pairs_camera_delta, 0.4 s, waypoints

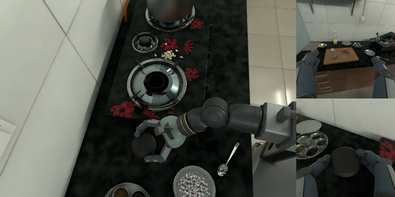R -12 144 612, -73 45 51, -30 -89 34, 67, tips 0 -45 145, 12 34 146, -12 44 147. L 443 574 129, -88 -15 44, 33 -86 38, 126, tips 0 75 145, 12 -74 147, -12 -74 147. Camera 728, -9 -43 -90

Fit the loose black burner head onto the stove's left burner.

R: position x=+14 y=-109 z=-11 rotation rx=+1.1 ry=+7.7 rz=+8.9 grip=-15 thumb thumb_x=+0 thumb_y=+5 thumb_z=+0 index index_x=+0 index_y=+1 index_z=+0 middle middle_x=+0 middle_y=-8 middle_z=+0 | L: position x=+0 y=+0 z=+0
